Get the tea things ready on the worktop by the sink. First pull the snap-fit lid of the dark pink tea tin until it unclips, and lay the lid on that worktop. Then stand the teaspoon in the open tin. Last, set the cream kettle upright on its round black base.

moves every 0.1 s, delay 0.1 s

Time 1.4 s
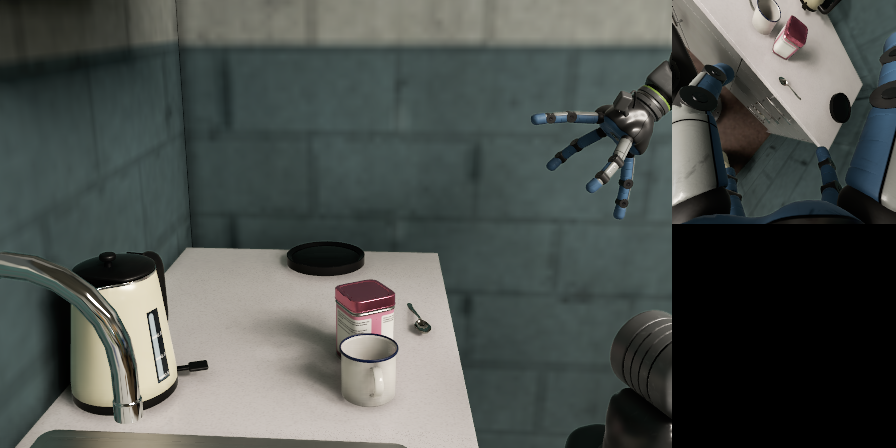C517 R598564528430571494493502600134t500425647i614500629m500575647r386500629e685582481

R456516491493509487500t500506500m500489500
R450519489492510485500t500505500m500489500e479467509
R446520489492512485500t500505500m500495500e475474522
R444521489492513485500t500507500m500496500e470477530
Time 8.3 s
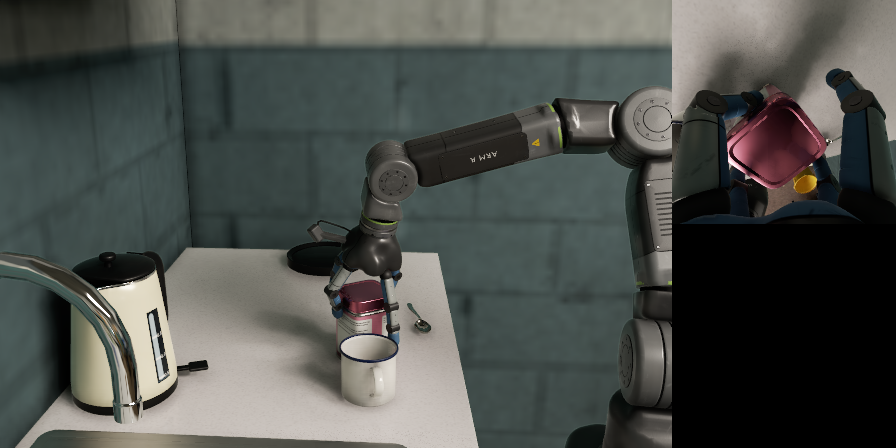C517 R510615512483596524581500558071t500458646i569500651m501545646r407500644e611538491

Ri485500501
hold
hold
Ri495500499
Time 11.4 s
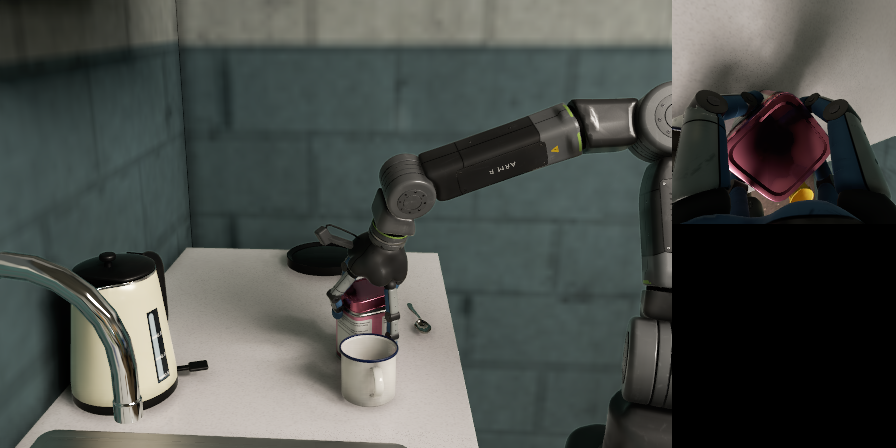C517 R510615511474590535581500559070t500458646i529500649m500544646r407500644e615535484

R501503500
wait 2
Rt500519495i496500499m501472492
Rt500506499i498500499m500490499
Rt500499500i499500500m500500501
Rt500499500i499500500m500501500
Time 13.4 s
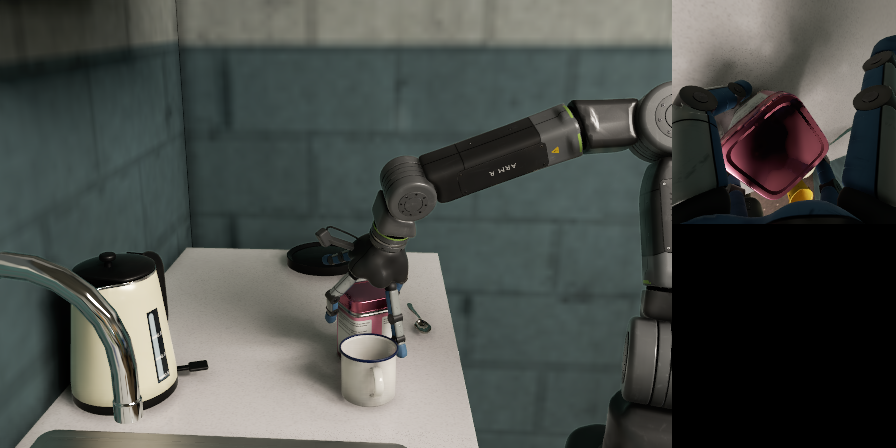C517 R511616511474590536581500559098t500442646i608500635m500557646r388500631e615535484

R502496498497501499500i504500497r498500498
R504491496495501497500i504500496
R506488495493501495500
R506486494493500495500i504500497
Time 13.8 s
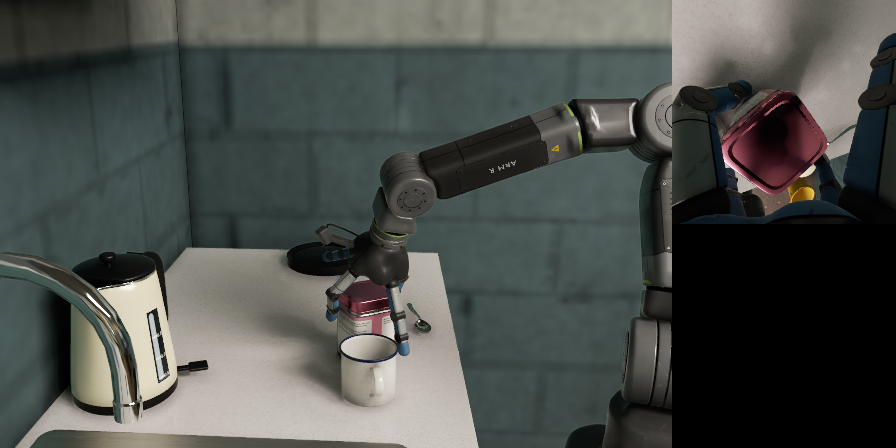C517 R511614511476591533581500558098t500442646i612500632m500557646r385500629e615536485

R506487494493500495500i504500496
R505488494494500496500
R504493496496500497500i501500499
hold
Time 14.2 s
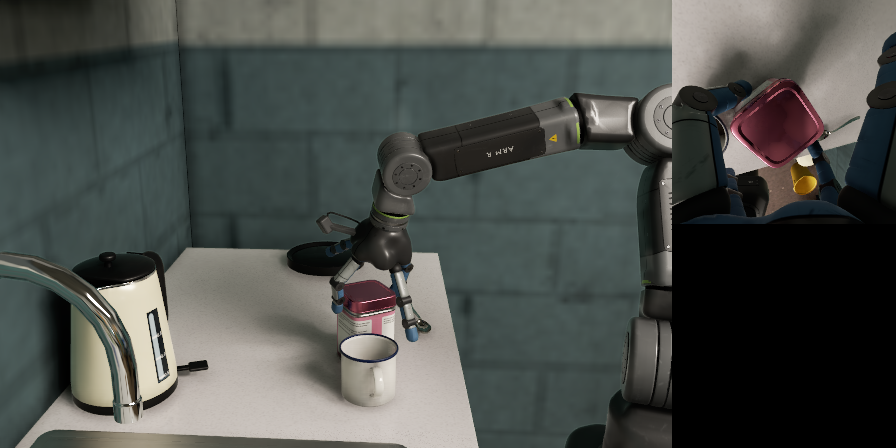C517 R514609508482595525582500558098t500442646i614500629m500557646r385500629e616537489

hold
hold
R499499501500500499500
R499497501
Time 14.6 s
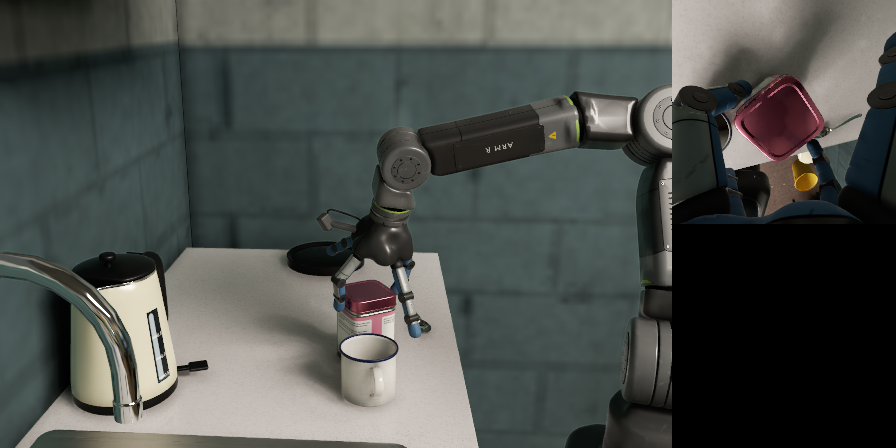C517 R514609508483595524581500558098t500442646i614500629m500557646r385500629e616537489

R499497501
hold
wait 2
Rt500506500m500494500
Rt500511500m500489500
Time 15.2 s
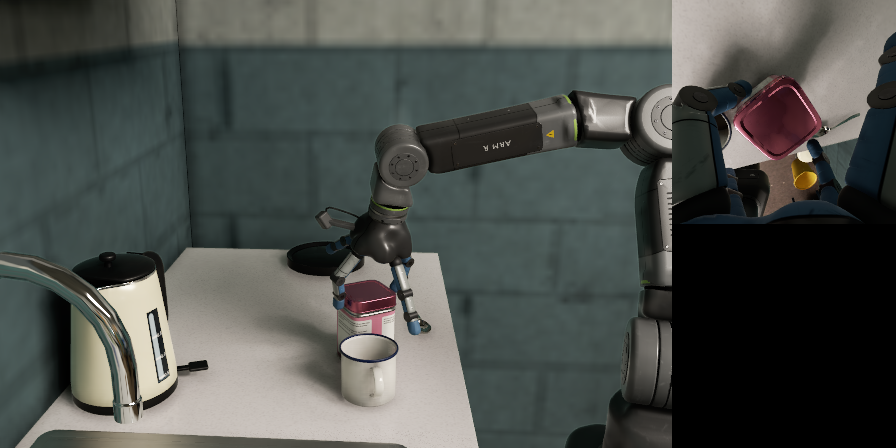C517 R514608508483596524581500558098t500443646i614500629m500557646r385500629e615537489

Rt500504500m500494500r501500501
Rt500512499i496500504m500483498r505500504
Rt500520496i494500505m500471493r506500505
Rt500525494i494500505m500464489r506500505
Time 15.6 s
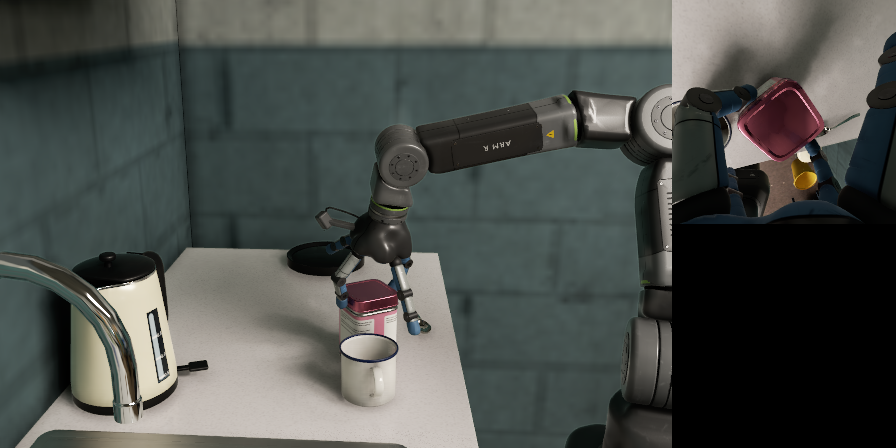C517 R514608508483596524581500558083t500450647i613500631m500549646r388500631e615537489

Ri494500505r506500505
Rt500527493i494500505m500463488r506500505
Rt500526493i493500505m500465489r507500505
Rt500525494r506500504
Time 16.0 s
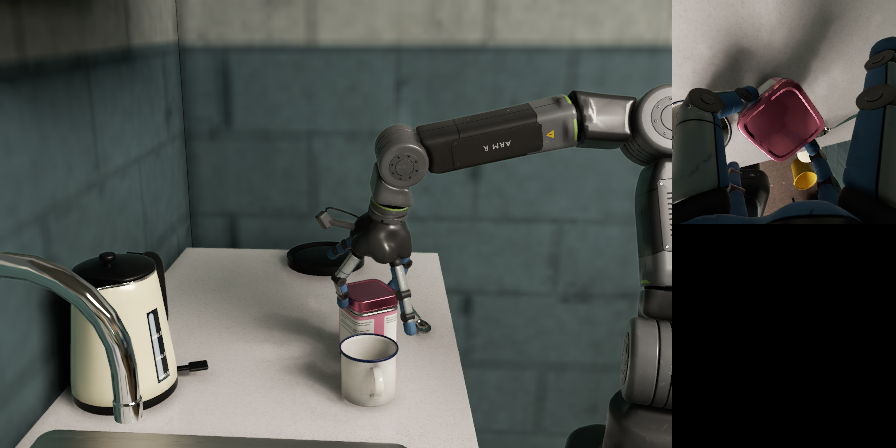C517 R514608508483596524581500558081t500451646i605500637m500548646r395500637e615537489

Rt500524494m500466490
Rt500523494i496500502m499467490r504500502
R500495500i496500502m499468491r504500502
R500486500i496500502r504500502
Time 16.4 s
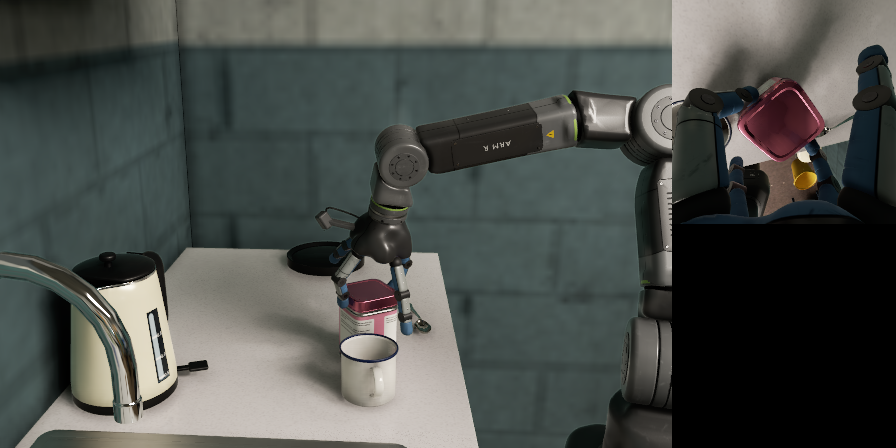C517 R514608508483596524581500558081t500451646i599500641m500548646r401500641e615537489

R500479500i495500503m500468491r505500502
R500477500
R499481500i496500502r505500502
hold
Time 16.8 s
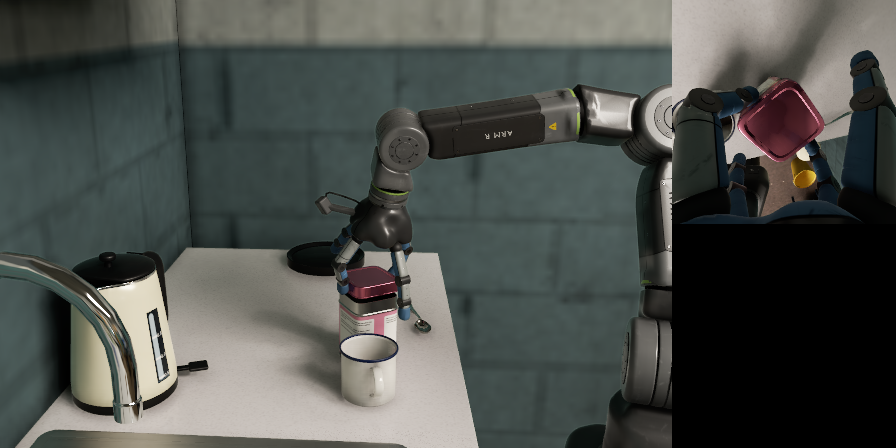C517 R514601508483596524581500558081t500451646i594500644m500548646r407500643e616537488

R500496500
hold
Ri499500500r501500501
hold
R499497504499501500500i498500501
R497492512498502499500
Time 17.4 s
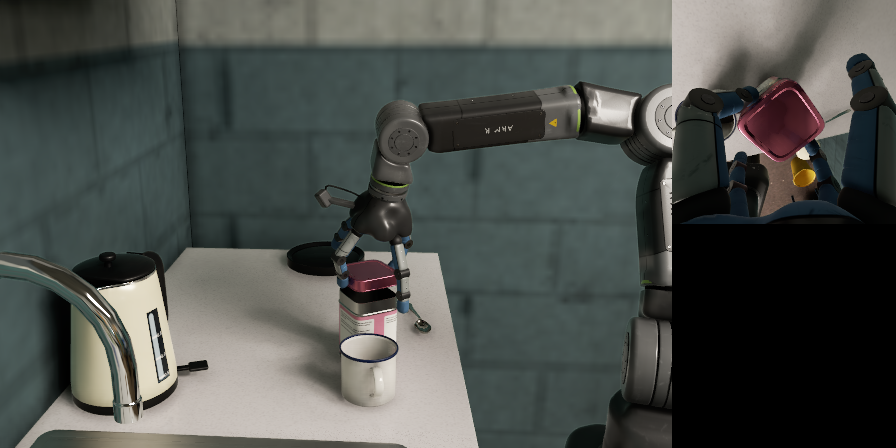C517 R514599508483596524581500558081t500451646i591500645m500548646r410500645e616537488

R493487523497504498500
R490482534495506498500
R487480544494509497500
R485482554493510497500
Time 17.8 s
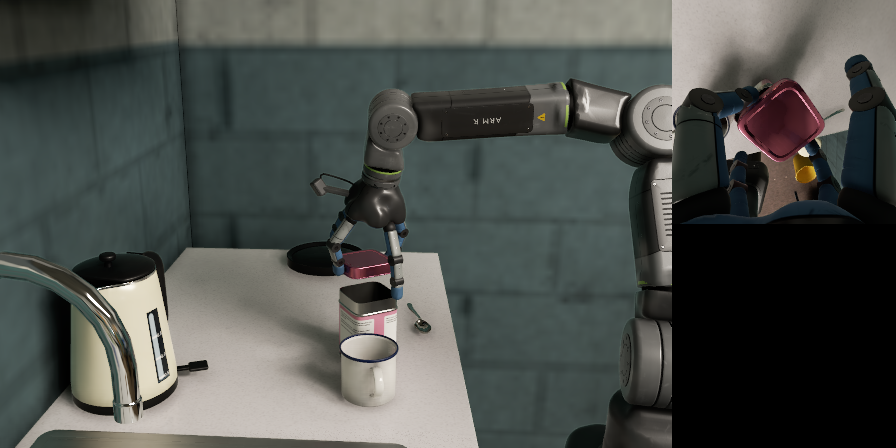C517 R511594517486597520585501553081t500451646i590500645m500548646r410500645e609539493

R483490558492511497500
R483500561492510497500m500466490
R484514557493510496500t500525494m500464489
R486528550494508497500t500526493m500463488e463533525
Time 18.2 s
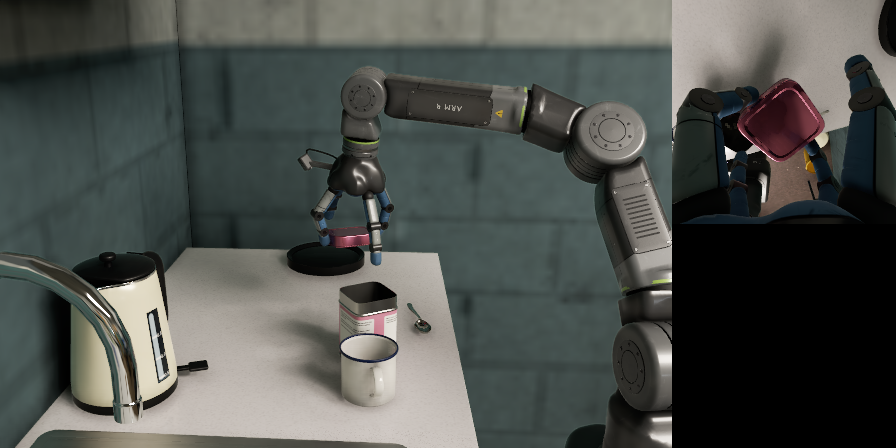C517 R506591537492599512591502542081t500451646i590500645m500548646r410500645e594550505

R489540540495507498500
R492547531496505499500
R493551524497503499500m499463488
R494553520498503499500e493521515
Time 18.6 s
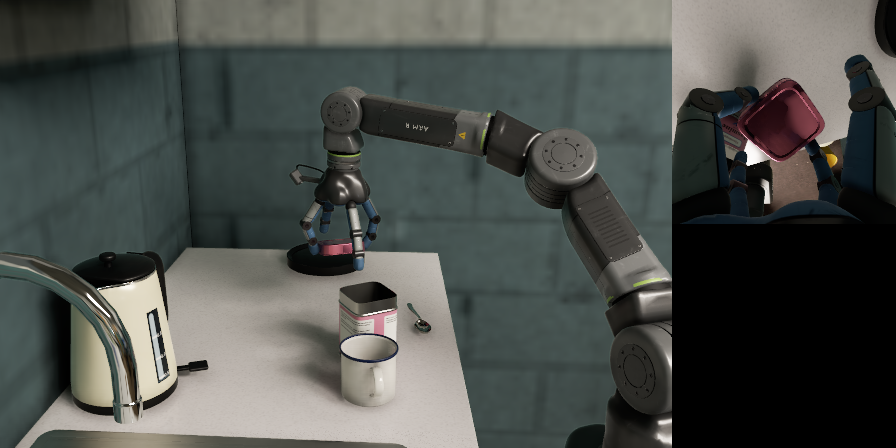C517 R502606551496600505594502534081t500451647i590500645m500548646r410500645e587561513

R495552517498502499500e494520513
R496549515498502500500e495519512
R497542511499502500500
R498534506
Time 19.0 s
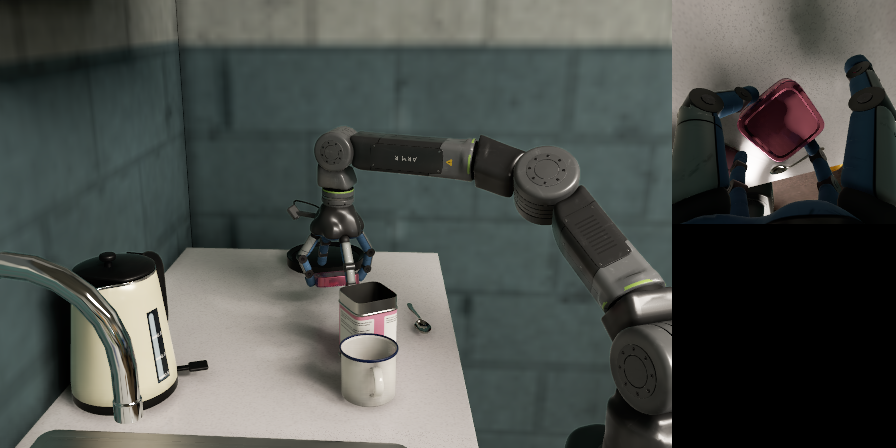C517 R500622557498600503595501532081t500451647i590500645m500548646r410500645e585566517

R500525502
R501520499500500500500
R501514498
hold
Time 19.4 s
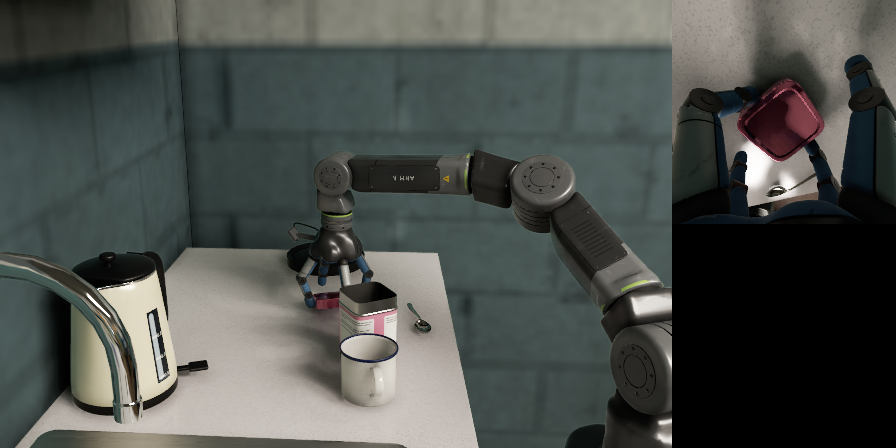C517 R500633558498600503595501531081t500451647i590500645m500548646r410500645e586570520

R500503500
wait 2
Rt500513497m500481496
Rt500499500m500499500
Rm500501500
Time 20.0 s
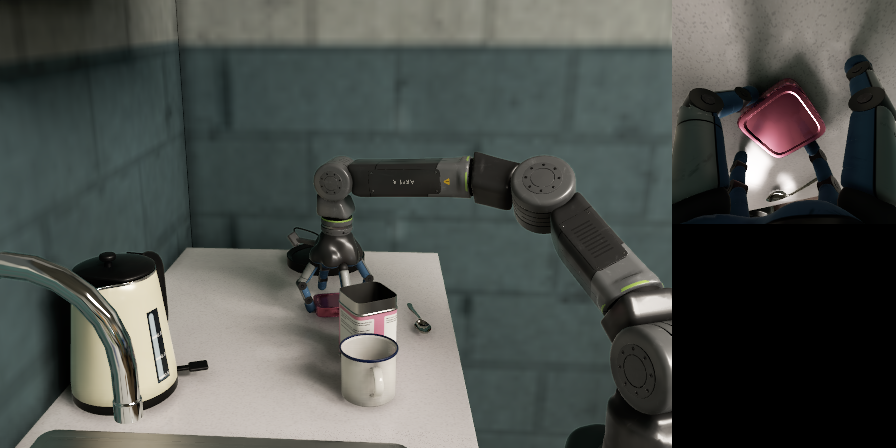C517 R500634558498600503595501531081t500451647i590500645m500548646r410500645e585570520

Rt500499500m500502500
Rt500499500m500503501
Rt500499500m500504501
Rt500495500i510500495m500509501r490500495
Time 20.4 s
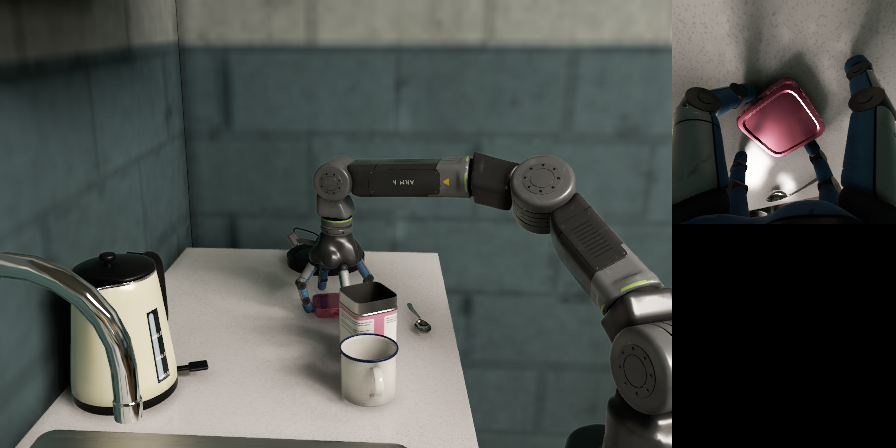C517 R500634558498600503595501531086t500447647i590500645m500549646r410500645e585570520

Rt500489500i524500484m500497500r476500484
R500497500t500496500i518500488r482500488
R500489500t500506500i505500496m500487498r495500497
R500482500t500515499i494500504m500479496r507500505
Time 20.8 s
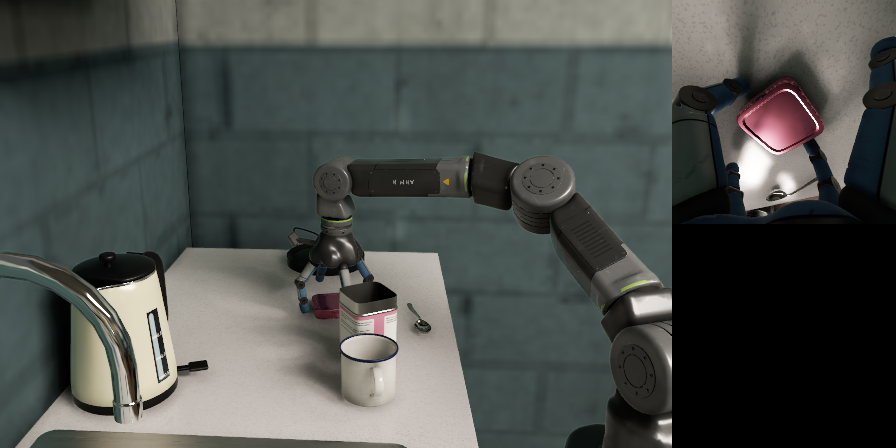C517 R500634558498600503595501531091t500440647i608500634m500547646r391500634e585570520

R500479500t500501500i506500496m500512501r494500495
R500484500i507500495m501517501
Ri508500494m501518501
R500497500m500507500
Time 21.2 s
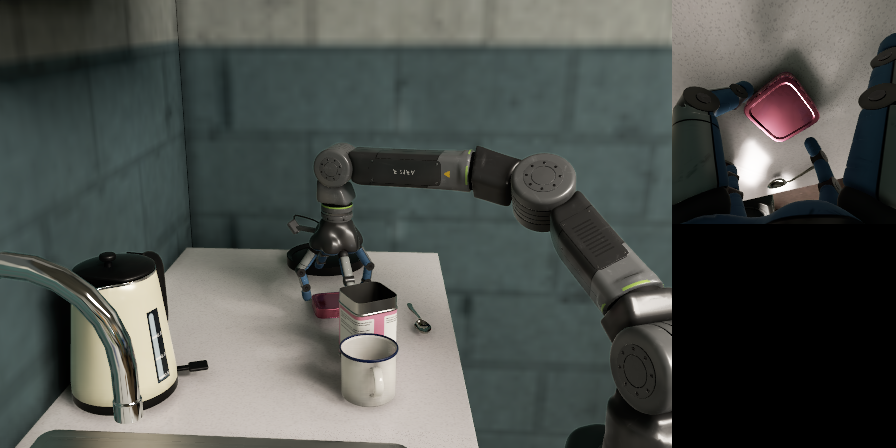C517 R500627558498600502595501531098t500444647i612500632m500557647r387500630e585569518

R500499500i504500497m499500500
Rm500497500
Ri501500499
R504500501500501500500t500505500m500496500
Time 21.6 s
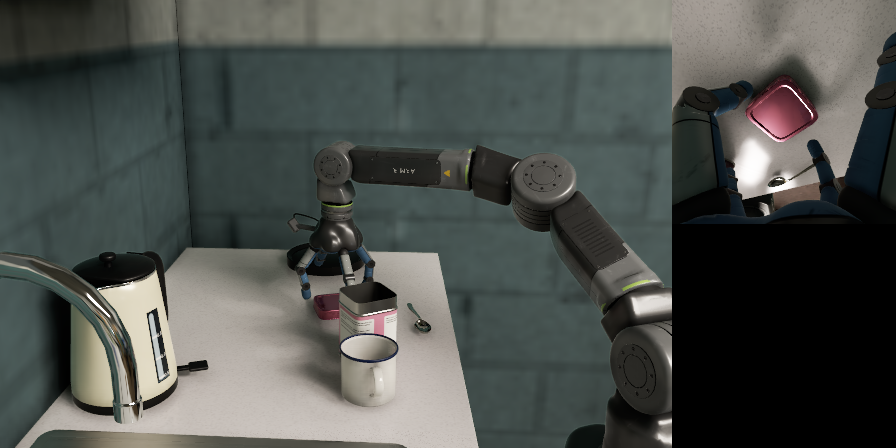C517 R500627558498600502595501531098t500444647i614500629m500558647r385500629e585569518

R511499504500502500500t500511500m500491500e508493499
R522497506499505500500t500512500m500488500
R532496507499507500500t500512500m500488500
R543495505499509499500t500512500m500488500
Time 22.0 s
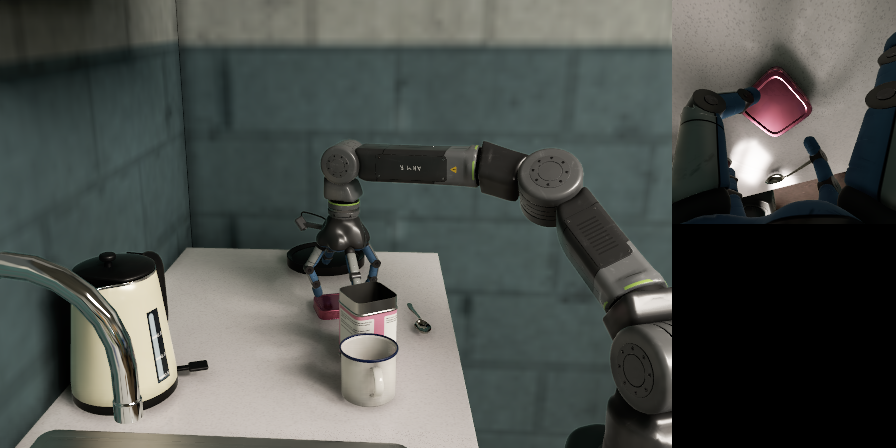C517 R507626559498600502597501526074t500457647i615500629m500546647r385500629e591565518

R550494500499509499500t500513500m500488500e543476493
R553493494499509499500t500513500m500487500e546472487
R553493485499508499500t500513500m500487500e546471481
R548493479499507499500t500512500m500487500e542473478
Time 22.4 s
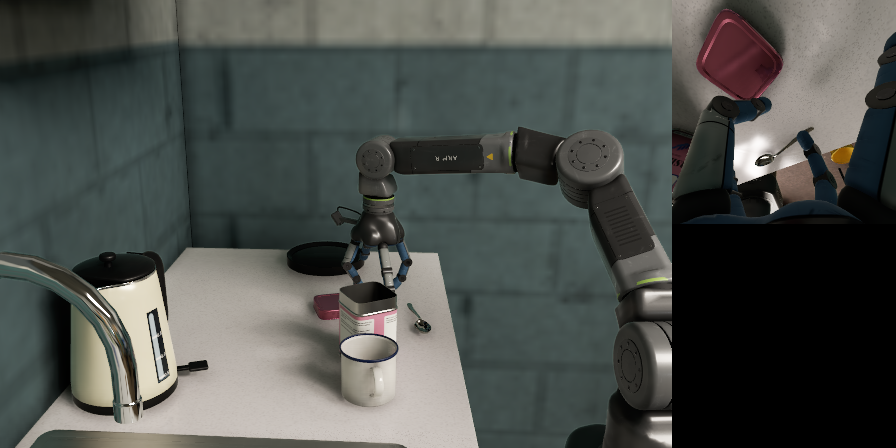C517 R522624559499600502599501517046t500471647i615500629m500534647r385500629e602559516

R541495475499505499500t500506500m500487500e535475476
R530496477499504499500t500504498m500495498e525480478
R521497481t500511495i497500503m500485493r504500503e517486482
R513498487499501499500t500502499i500499500m500496499r500500501e510491489
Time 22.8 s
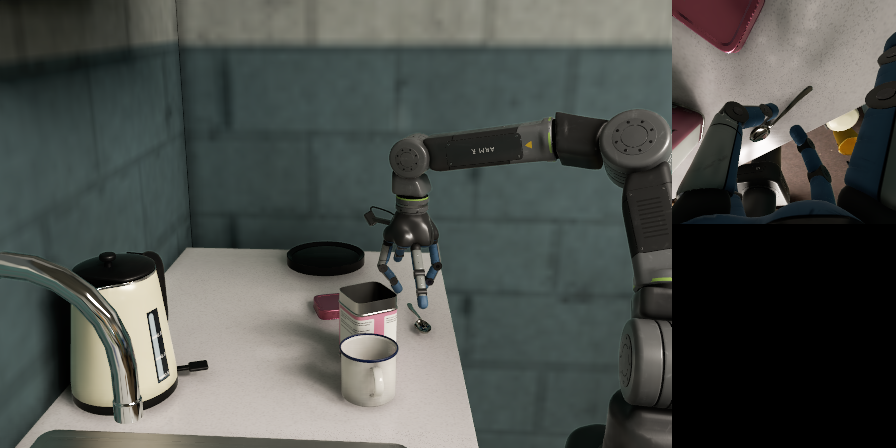C517 R537622550500600501600500510020t500483645i614500630m500519645r386500630e617548506

Rt500506497i498500501m500489496r503500502e505496495
Rt500510495i496500503m500484492r505500504
Rt500511494i494500505m500484491r506500505
Rt500491505i507500494m500510506r496500497
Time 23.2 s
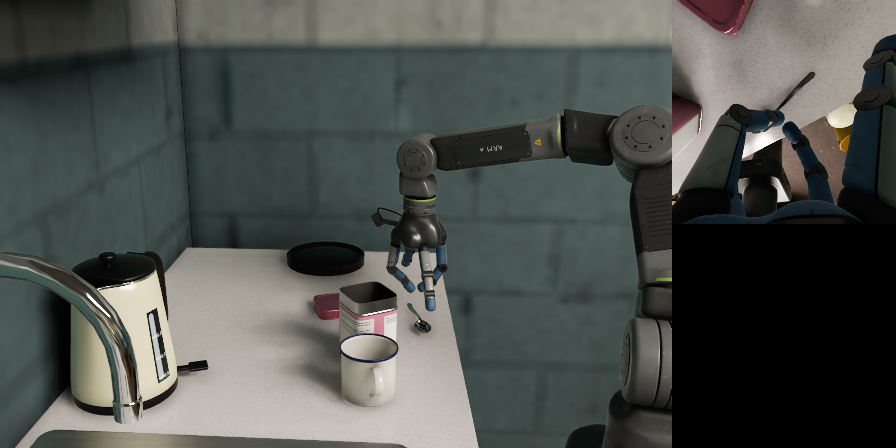C517 R539622548500600500600500510000t500492641i607500636m500505639r391500634e619547505

Ri509500492
R500505500t500494503i506500494m500509505r495500496
R500514500t500499501i502500498m500504502r498500498
R500523500
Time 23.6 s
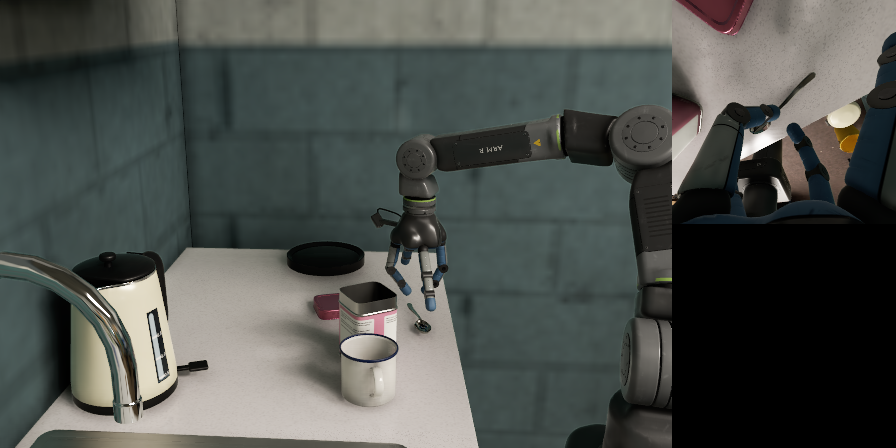C517 R539623548500600500600499510017t500483646i613500630m500516646r386500630e619547505

R501529500
R501527500e499505506
R500521500e499503504
R499512500
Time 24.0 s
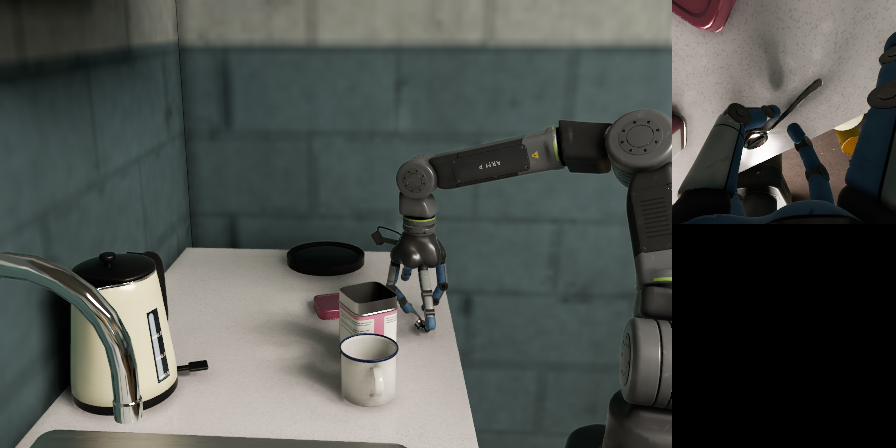C517 R539633548501600500600499510018t500483647i615500629m500517646r386500629e618550508

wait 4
R501500500
hold
hold
R500500500t500505500m500495500
hold
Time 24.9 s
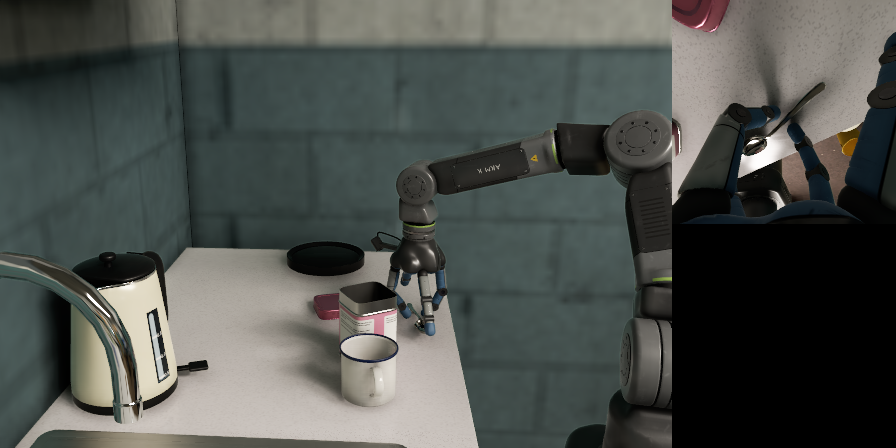C517 R539634548500600500600500510018t500483647i615500629m500517647r386500629e618550508

Rt500505500m500495500
Rt500505500m500495500
Rt500505500m500495500
Rt500505500m500495500
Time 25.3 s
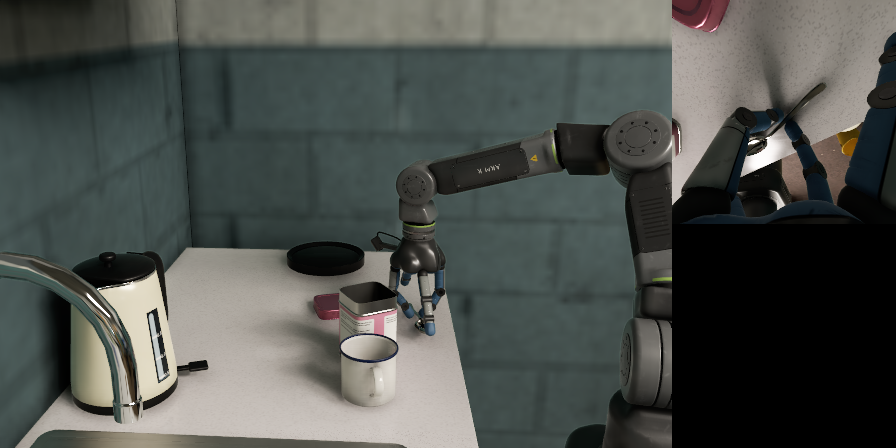C517 R539634548501600500600499510006t500489647i615500629m500512647r386500629e618550508

Rt500502499i499500501m500496498r501500501
Rt500503497i495500504m500495496r504500503
Ri494500505r505500504
Ri494500505r505500504
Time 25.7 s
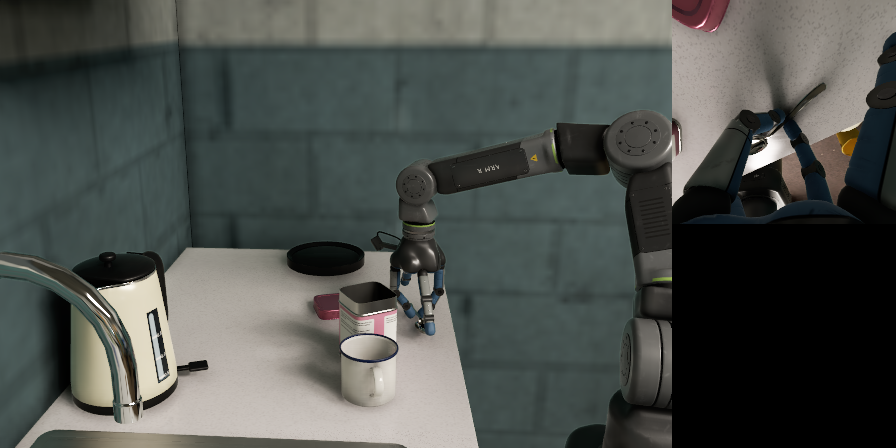C517 R539634548501600500600499510004t500491647i613500630m500510647r387500630e618550508

Ri494500504m500496498
Ri495500503r504500503
hold
Rt500502499i499500501r504500503
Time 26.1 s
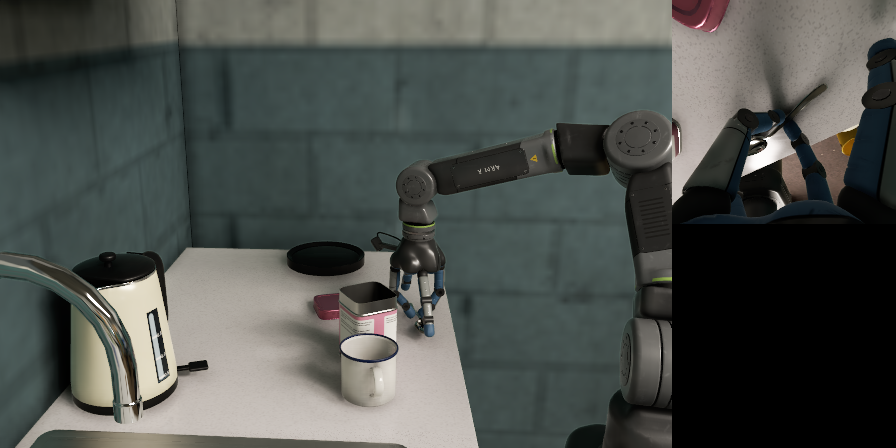C517 R539634548501600500600499510004t500491646i605500636m500510646r392500634e618550508

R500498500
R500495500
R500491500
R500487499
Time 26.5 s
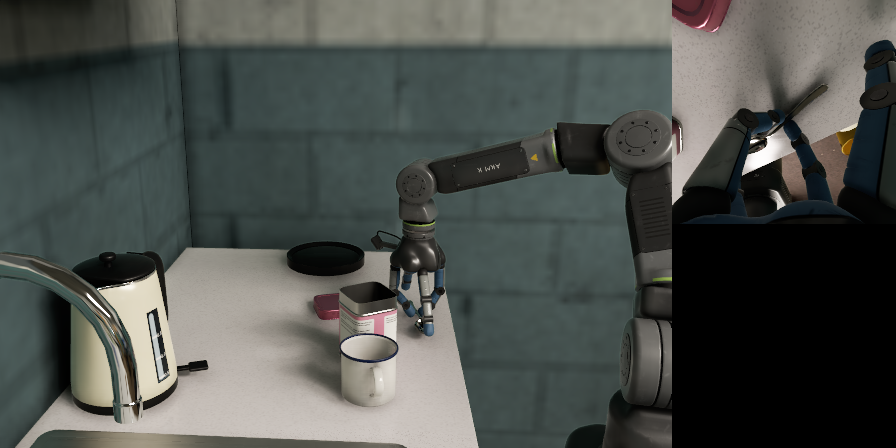C517 R539633548500600500600500510004t500491646i604500637m500510646r396500637e618550508

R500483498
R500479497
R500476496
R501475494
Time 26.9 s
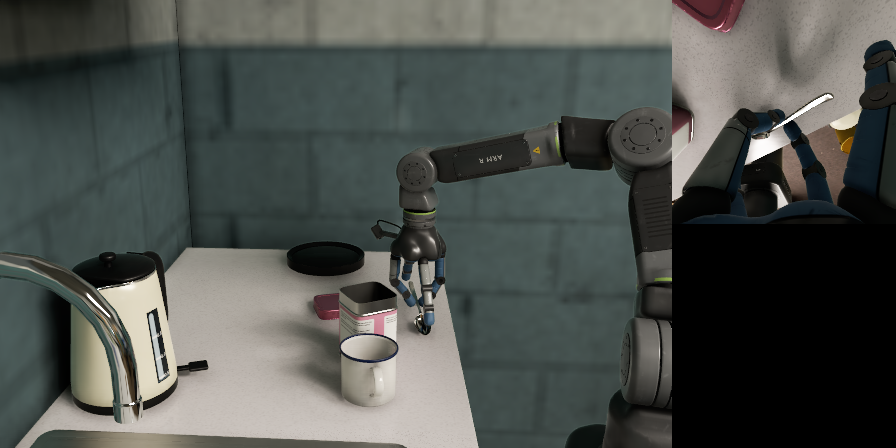C517 R539627547500600500600500510004t500491646i604500637m500510646r396500637e619549507

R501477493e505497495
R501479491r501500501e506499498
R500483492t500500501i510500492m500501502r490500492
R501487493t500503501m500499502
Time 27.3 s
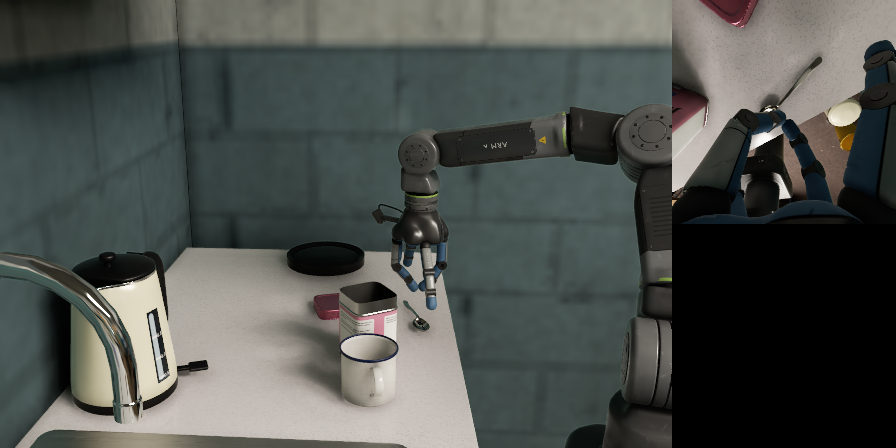C517 R539619544500600500600500510000t500492645i604500637m500507645r396500637e620547504

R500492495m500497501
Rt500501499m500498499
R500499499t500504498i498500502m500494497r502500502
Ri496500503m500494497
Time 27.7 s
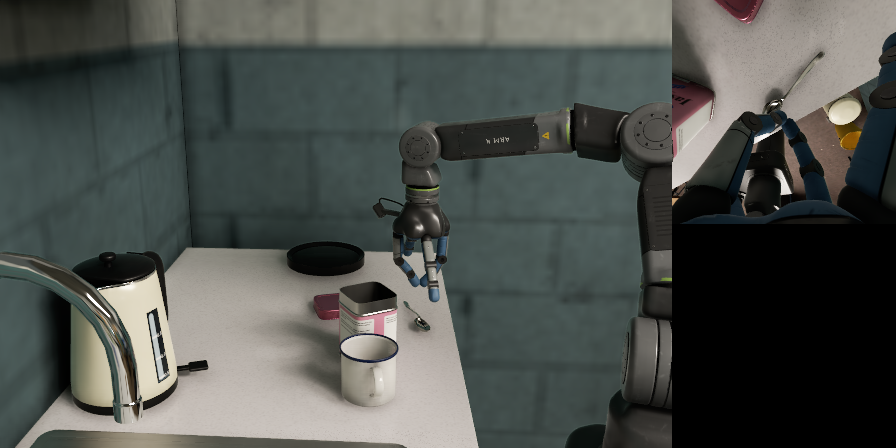C517 R539616543500600500600499510000t500493646i614500630m500507647r386500630e621546503

Ri495500504r504500504
Ri495500504r505500504
R500504502500499500500t500502499m500496498
R499511506500498500500t500497500i501500499m500501499r500500499
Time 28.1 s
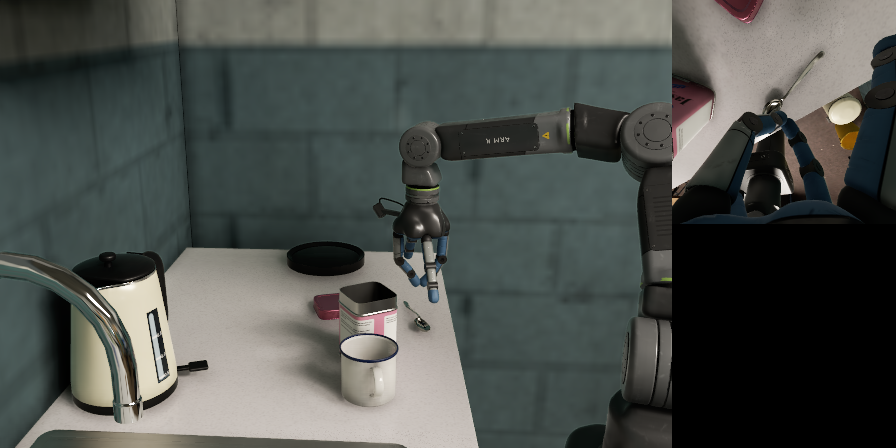C517 R539616543500600500599499510000t500494647i608500635m500507647r392500635e621546503

R498520510500496500500t500492500i506500496m500508500r495500496
R498526513500495500500t500490500i507500494m500510500r493500494
R498528514500495501500i505500496r495500496
R498528513500496501500
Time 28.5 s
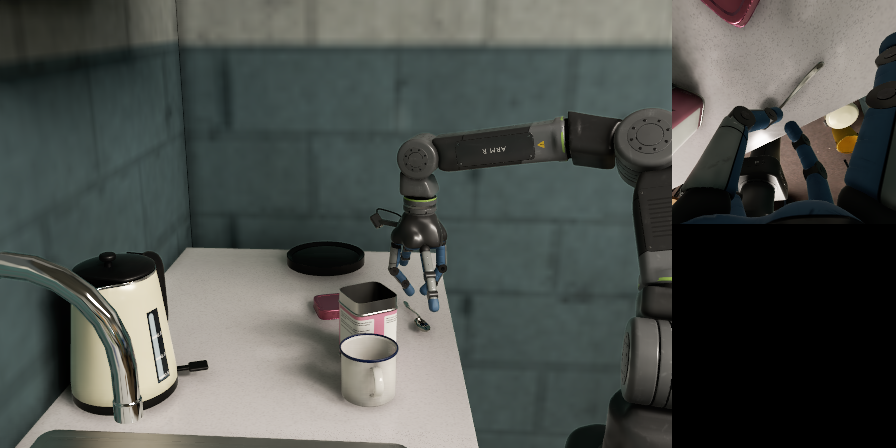C517 R539623546501600500599499515012t500485647i613500630m500514646r387500630e621549507

R498524509500497501500
R499519505500498500500
R500515502
R500512500e498501501
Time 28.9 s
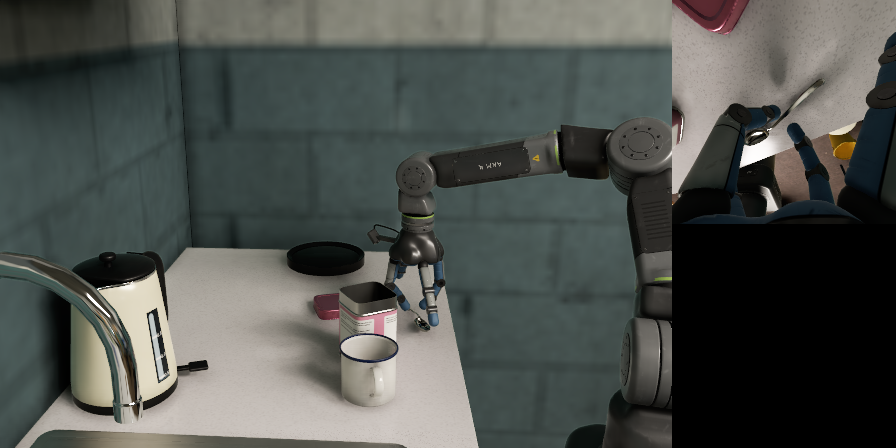C517 R538631549500600500598500518018t500483647i615500629m500517647r385500629e620553512

R500510500
hold
hold
hold
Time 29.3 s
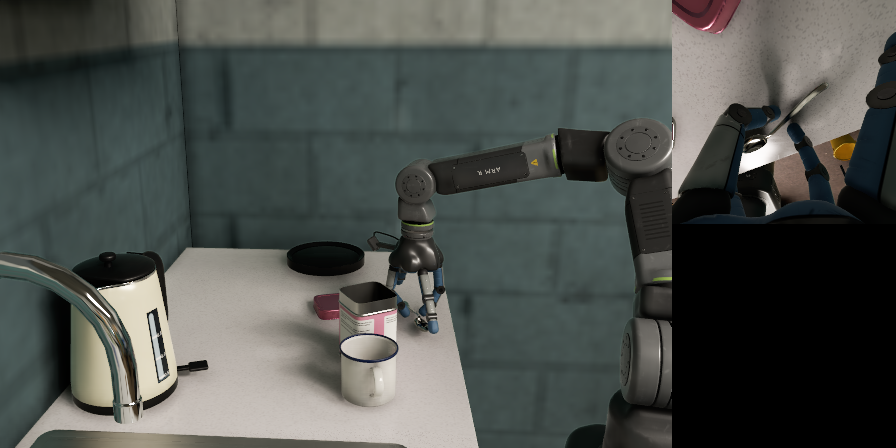C517 R538634550500600500598500518017t500483647i615500629m500517647r385500629e620554512

Rt500505500m500495500
R500501500
Rt500505500m500495500
Rt500505500m500495500
Rt500505500m500495500
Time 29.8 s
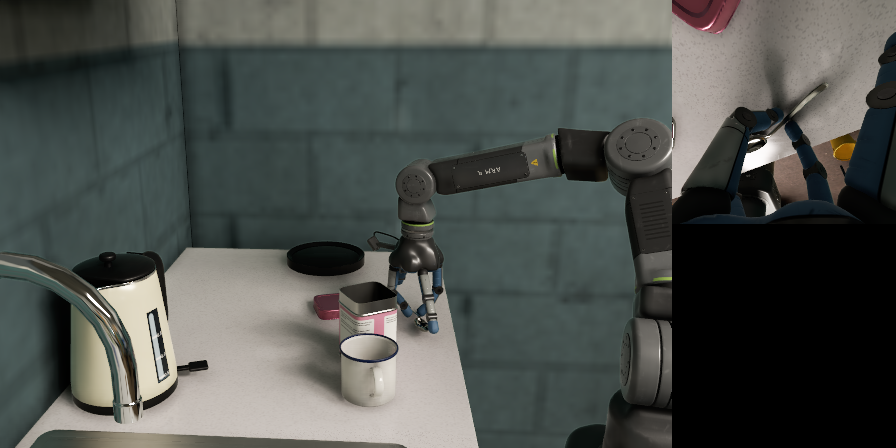C517 R538634550500600500598500518006t500489647i615500629m500511647r385500629e620554512

Rt500505500m500495500
Rt500503498i499500501m500495497r501500501
Rt500503497i495500504m500494496r505500504
Ri494500505r506500505
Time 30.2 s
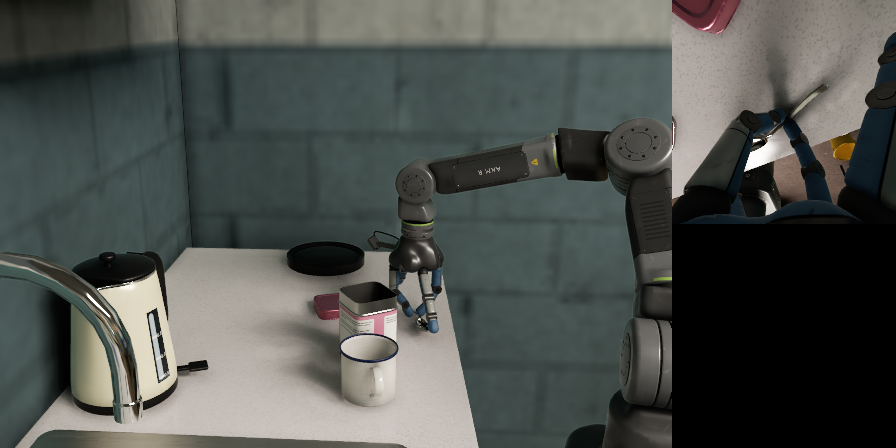C517 R538634550500600500598500518003t500491647i613500630m500510647r387500630e620554512

Ri494500505r506500505
Ri494500505r506500505
Ri494500504r506500505
hold
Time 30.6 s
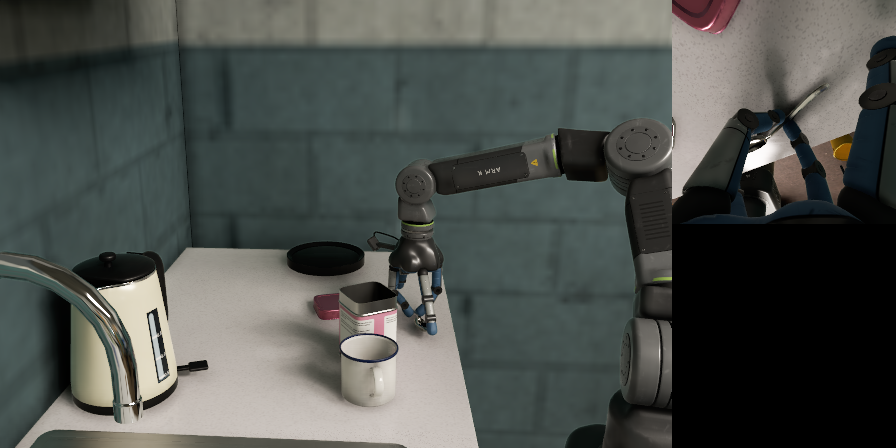C517 R538634550500600500598500518003t500491646i607500636m500510646r393500636e620554512

hold
R500498499i497500502r499500499
R500494499
R500488499
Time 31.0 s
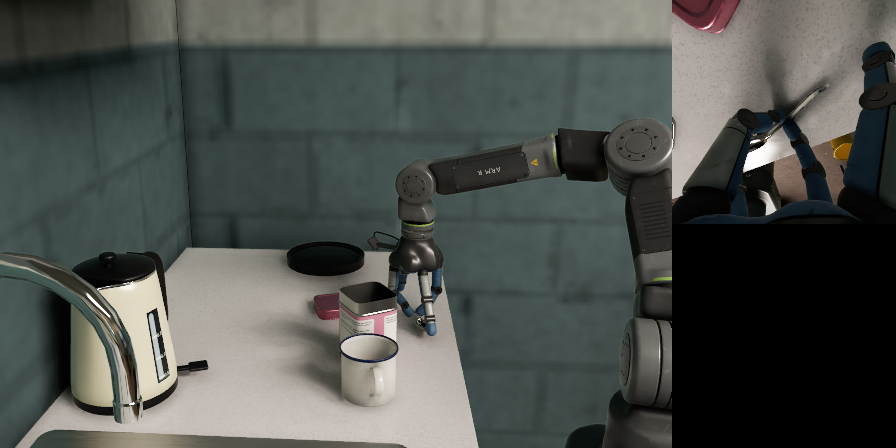C517 R538634549500600500598500518003t500491646i602500638m500510646r396500638e620554512

R500484499r501500501
R500480498
R501478497
R501476494r498500498
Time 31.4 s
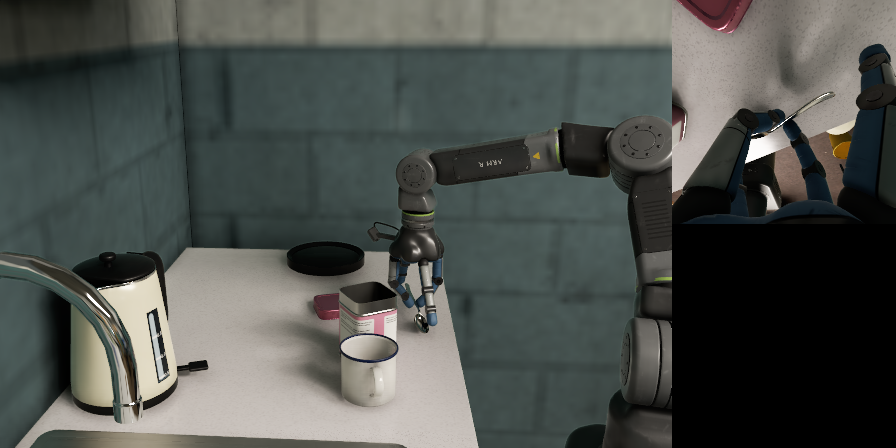C517 R538628549500600500598500518003t500491646i601500639m500510646r396500638e620552511

R501477493
R502479491e501490488
R502481491r503500502
R502484491
